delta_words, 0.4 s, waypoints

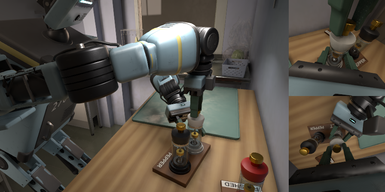R 144 290 523, 0 100 0, 50 0 87, 35. L 144 377 522, 28 41 -87, -95 0 -30, 46. Base. Camera 1272, -2 41 91, 100 5 0

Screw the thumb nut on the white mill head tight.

R right 0 ccw 55 L right 0 tipaway 0 close 8 B500500500
